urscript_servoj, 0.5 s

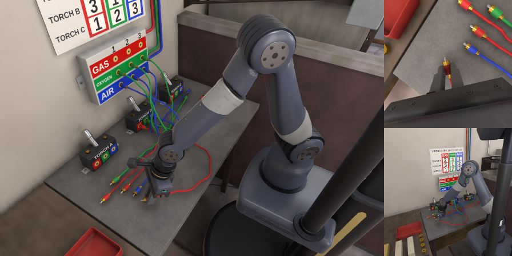R joints -42 35 103 10 21 -19, 398 322 50, 22 28 -93, 79 -62 0, 15. Torso joints 462. Base. Camera 88 620 748, 35 -63 -69, -86 -51 3
servoj([-0.7301, 0.6186, 1.7959, 0.1757, 0.3738, -0.3248])
rq_move(221)
set_torso([0.462])
set_base([0.000, 0.000, 0.0000])

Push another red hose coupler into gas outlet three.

servoj([-0.5202, 0.4195, 1.7491, 0.1259, 0.6280, -0.2975])
rq_move(255)
